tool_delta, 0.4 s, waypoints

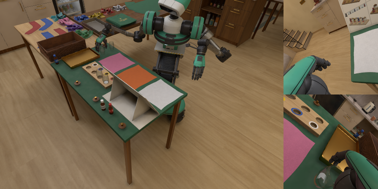R -373 915 1598, 0 100 1, -74 1 -67, 79, tips 15 0 124, 24 94 126, 6 94 125, -10 40 66, -21 39 59. L 398 799 1067, 0 100 0, 27 0 96, 96, tips 15 12 123, 21 -106 124, 4 -106 125, -12 -107 122, -28 -104 102. Base. Camera 1792, 1 69 72, 100 -2 0

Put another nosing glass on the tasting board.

R500500500500500500490t500505500i500496500m500495500l500500500 L500500500 B500500500
